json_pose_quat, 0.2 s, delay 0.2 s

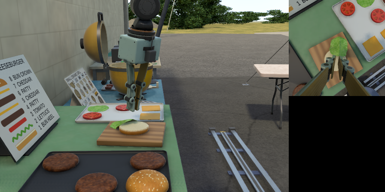R 850 -44 118, 14 -13 -98, -67 -75 0, 10. Camera 777 962 397, 3 -97 -24, -100 -3 -2
{"arm": {"position": [0.850, -0.044, 0.118], "rotation": [0.033, 0.930, -0.355, 0.090], "gripper": 0.010}}

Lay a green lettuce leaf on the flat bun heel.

{"arm": {"position": [0.878, -0.073, 0.085], "rotation": [0.040, 0.903, -0.419, 0.091]}}
